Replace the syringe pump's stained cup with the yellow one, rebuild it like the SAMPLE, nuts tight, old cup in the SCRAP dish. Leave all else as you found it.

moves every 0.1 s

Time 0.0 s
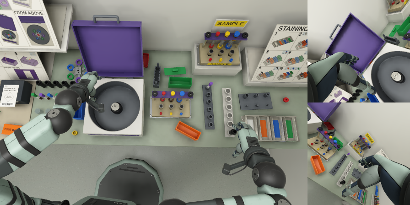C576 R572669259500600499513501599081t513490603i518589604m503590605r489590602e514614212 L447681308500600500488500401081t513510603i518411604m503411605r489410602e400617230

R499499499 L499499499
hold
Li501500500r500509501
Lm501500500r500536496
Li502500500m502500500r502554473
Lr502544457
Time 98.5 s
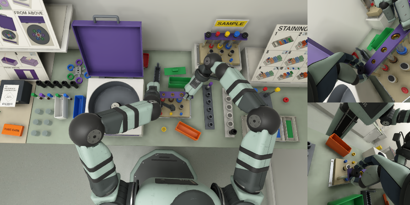C576 R546721315500600499424499435025t512521604i520558605m506558605r491536547e589647270 L504721316499600499487499401024t514479605i521443606m505442606r492464547e455630261

R500498499500552500500t501497500i500503500 L501499498500554500500t499504500i499494499m500495499r500501504
R500498499500553500500 L501499499500554500500i499496500
R500499499500554500500t500499500m500501500r500499504 L500499500500555499500i499499500m501499500r500501505
R500499499500555500500i500501500m500501500r500498505e528496481 L499499500500556499500m501501500r500501505
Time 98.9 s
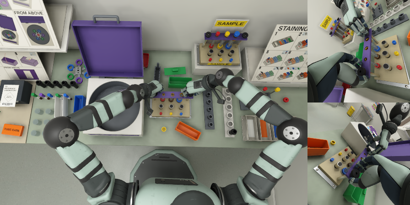C576 R546721315500600499400500509030t513518604i520560605m506560605r491536548e608644261 L504721316498600500419499441033t513483605i520438606m505437605r492465551e438638260

R500499500500555500500r500498506 L499499499500556500500
R500499500500555500500r500499504 L500499499499556500500m500501500
R500500500499556500500r500500503 L500500499499556500500r500500501
R500499500499556500500r500500502 L499500498499555500500
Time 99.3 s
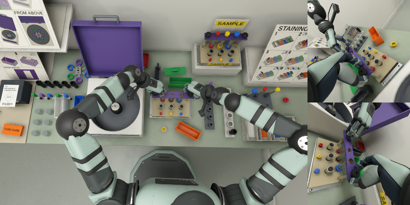C576 R546721315500600498439501579031t513518604i520561605m506561605r491534554e609639256 L504721316499600500402498520032t513483605i520438606m506438605r492466555e446643268

R499499499500555500500 L499500498499555500500
R499499499500555499500e442485512 L499500498499555500500
R499500500500556499500 L499500498499555500500
R499500500500553499500 L499499499499552500500
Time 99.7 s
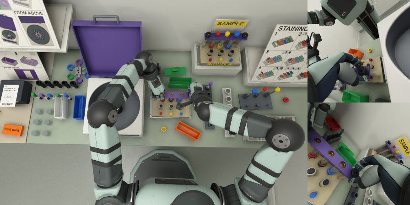C576 R546721315500600499517501598031t513518604i520561605m506561605r491534555e587632259 L504721316499600501449499586032t513483605i520438606m505438605r492466555e466648275

R500500499500547500500 L499499499499546500500
R500500498500535500500 L500499498499534501500
R500500498500517500500e478503502 L501499498500516501500
L500499498500504500500
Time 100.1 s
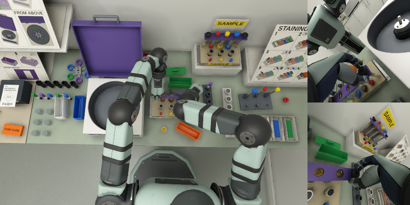C576 R546721315499600499563501578031t513518604i520561605m506561605r491534555e570633261 L504721316499600500497500600032t513483605i520438606m505438605r492466555e478652276

hold
L500500498
Rt499503500i500497500m500496500 Lt500497500i500504500m500504500
R500499500500499500500t499504500i500496500m500495500 L500500499500498500500t500495500i500506500m500506500
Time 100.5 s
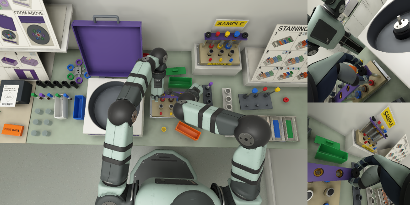C576 R546721315499600499563501578030t513518604i520561605m506560605r491534555e569633261 L504721316499600500497500600031t513483605i520439606m505439606r492466555e478652277

R500499499500498500500t500504500i500496500m500495500 Lt500495500i500506500
R500499499500497500500t500504500i500496500m500494500 L500499498500498500500t500495500i500507500m500506500
R500499499500497500500t500504500i500496500m500499500 L500499498500497500500t500501500i500507500m500501500
R500499499500498500500t500499500i500495500 L500499498500497500500t500499499i500503499m500501499
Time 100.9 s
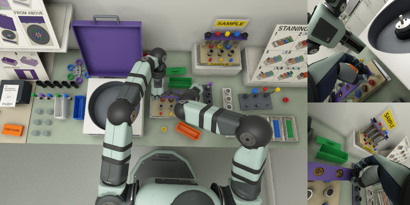C576 R546721315499600499560501580022t513521605i520556605m506556606r491534555e570633261 L504721316499600500494500600023t513480605i520446606m506444606r492466555e477652277

R499500498500495500500t500502500i499499500m500497499 L500499499501494500500t500493498i499503498m500503498
R500500498500488500500t501508498i499497499m499493498r500500499 L500499499501488500500t501486497i499505498m500506498r500500498
R500499499500476500500t501512497i499495498m499492497r500500497 L500499499500477500500t501488497
R500499499500460501500 L501499498501461500500t502489498r500500497
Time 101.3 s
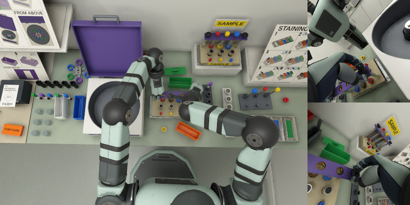C576 R546721315500600499543501590021t513522604i520556605m505555606r491534554e576631260 L504721316499600500474500597021t512478604i520446605m506445605r492466554e473651276

R500499498501449501500t500511497 L501499498501449500500
R500499498501445501500r500500498e566512492 L501499498501445500500i499506498m499506498r500500498
R499499498501444501500t500511497i499494499r500500498 L501499498501445500500t502488497r500500498e449490485
R499498499501444501500t500512497m501493498r500500498 L501499498501445500500t502487497r500500498
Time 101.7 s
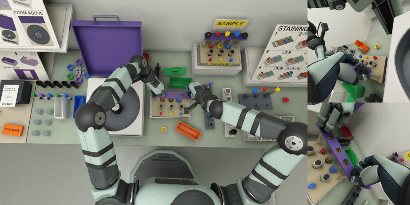C576 R546721315499600498467501594020t513523604i520556605m505555605r492534551e602635256 L504721316499600500413499549020t512479605i520447605m505446605r492466551e453645271

R499498499501444500500r500500498 L500499498501445500500t503486496r500500498
R499499499501444500500i499494498r500501498 L500499498501445500500t503484496m500505498r500500498
R500499499501444501500 L500499498501445500500i499505499m500506498r500499498
R500499498501444501500t500514496m499492497r500501498 L501499498501444500500e489492488
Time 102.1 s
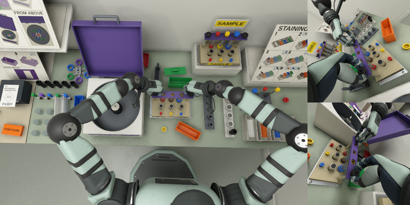C576 R546721315500600498408500539020t513522604i520555605m506555606r491534549e610642258 L504721316498600500405498469020t511478604i520447605m505445605r492466549e438641262

R500499498501444500500 L501499498501444500500t504485496i498507498m500507497
R500500498501444500500t499514496r500501499 L501500498501445500500
R500500498501444501500m500493497r500501499 L501500498501445501500m500508497r500499499
R500500498500445500500 L500500498500446501500
